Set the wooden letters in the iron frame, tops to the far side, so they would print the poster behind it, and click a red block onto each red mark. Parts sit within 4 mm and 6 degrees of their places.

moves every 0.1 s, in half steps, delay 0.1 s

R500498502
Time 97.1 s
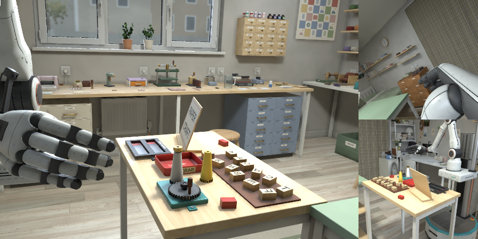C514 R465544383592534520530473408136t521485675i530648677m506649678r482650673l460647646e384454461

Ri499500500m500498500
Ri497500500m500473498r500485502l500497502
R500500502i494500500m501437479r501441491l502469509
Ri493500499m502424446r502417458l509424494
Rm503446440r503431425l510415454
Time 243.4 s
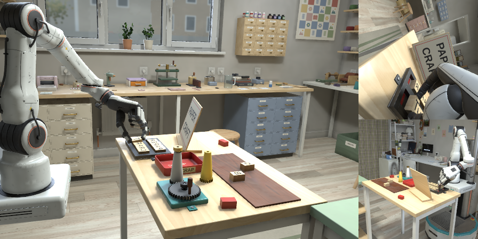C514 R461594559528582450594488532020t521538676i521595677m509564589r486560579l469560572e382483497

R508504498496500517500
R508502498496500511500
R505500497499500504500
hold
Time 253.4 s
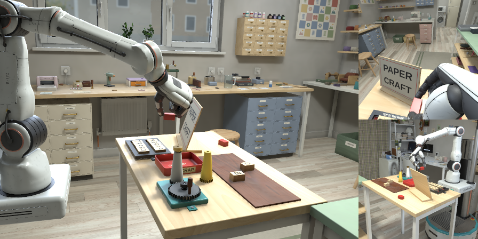C514 R494559531480581555597507525020t521538676i522594677m509564590r485560580l469560572e378483488

R448514604502494502500
R449526600500494502500
R452538597500494502500
R458556587502496502500
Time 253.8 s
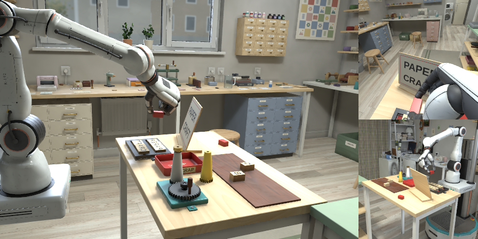C514 R483563553476581554595509530020t521538676i522594677m509564590r485560580l469560572e371483487

R462574576502498502500
R473586553502498502500
R483592535
R493574514
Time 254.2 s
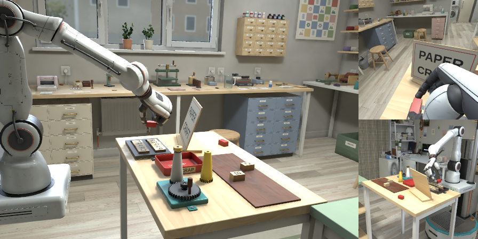C514 R476580568473580553594510532020t521538676i522594677m509564590r485560580l469560572e375483487

R498548502
R502524498
hold
hold
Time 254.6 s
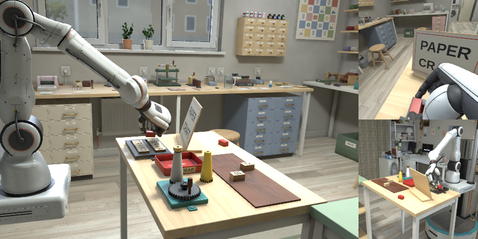C514 R476589570473580554594510532020t521538676i522594677m509564590r485560580l469560572e381483489

R500498498
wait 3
R502498498
hold
hold
R500500498
hold
R498500498496500501500
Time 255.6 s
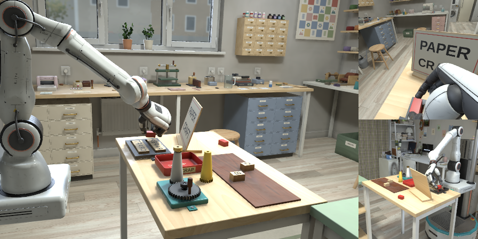C514 R476589569473580554594510532020t521538676i522594677m509564590r485560580l469560572e381483489

R498498500489498498500
R500498502485498497500
R500500502483498498500
R500502502485498497500
